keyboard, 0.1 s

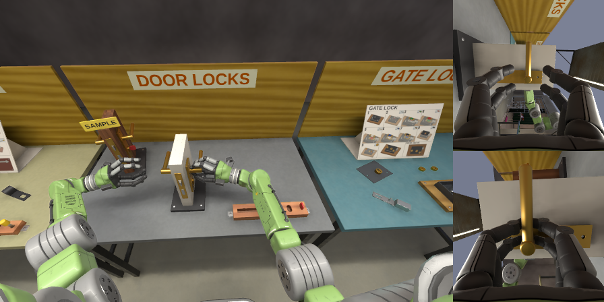R -125 545 451, -96 -1 27, -1 100 -1, 0, tips 18 -7 142, 18 2 139, -18 14 142, -18 -16 143. L -338 545 439, 92 0 38, 0 -100 0, 46, tips 19 31 147, 18 -31 147, -18 -31 146, -18 30 146. Base. Head -3 45. Camera 750, 0 71 70, 100 0 0

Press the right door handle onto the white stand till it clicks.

R> thumb 0 -7 7 index 0 7 8 middle 0 9 11 ring 0 -11 12 L> x1
